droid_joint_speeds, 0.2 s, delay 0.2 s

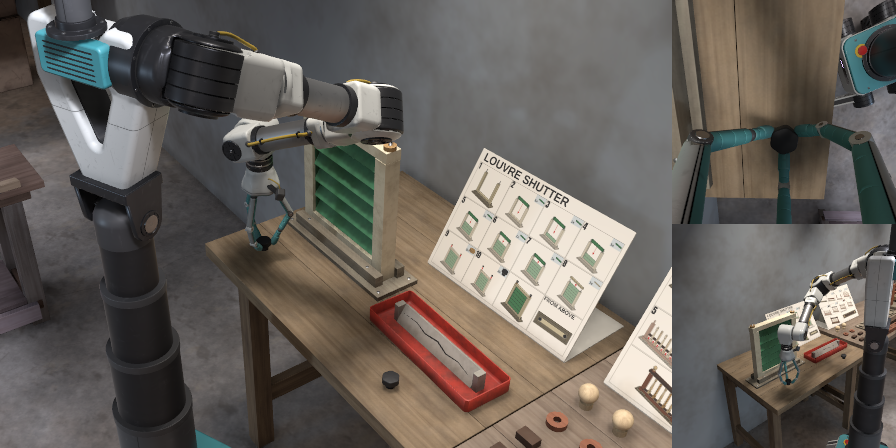R joints 64 21 -113 102 57 -67 -34, 425 5 61, 0 0 -100, -61 80 0, 28, tips 0 -20 198, 18 11 199, -18 10 199. Torso joints 514. Base. Camera -870 -965 1206, 71 42 -56, 52 -86 0

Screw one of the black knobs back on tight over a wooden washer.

[0.44, 0.41, -0.01, 0.51, 0.28, -0.09, -0.93, 0.92, 0.000, 0.000, 0.000, 0.000, 0.000, 0.000, 0.000, 0.000, 0.000, 0.000, 0.000, 0.000, 0.00]
